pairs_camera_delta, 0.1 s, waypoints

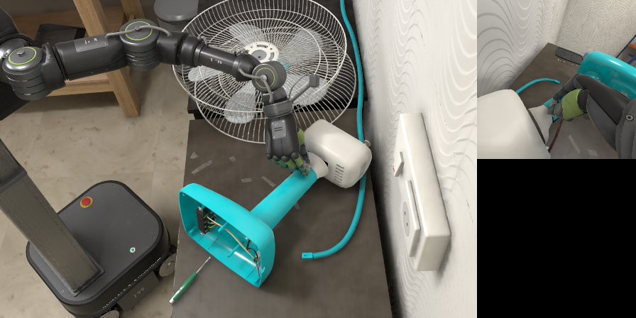R 149 13 1228, 50 60 63, -21 78 -59, 7, tips 15 36 114, 19 67 113, 6 50 63, -12 46 56, -26 44 52. Camera 1102, -13 -60 -79

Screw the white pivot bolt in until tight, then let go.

position x=+2 y=+0 z=-3 rotation rx=-1.1 ry=-21.6 rz=-12.6 grip=+8 thumb thumb_x=+1 thumb_y=-8 thumb_z=-1 index index_x=-1 index_y=+6 index_z=+1 middle middle_x=+0 middle_y=+0 middle_z=+4 ring ring_x=+0 ring_y=+0 ring_z=+3 little little_x=+0 little_y=+0 little_z=+3
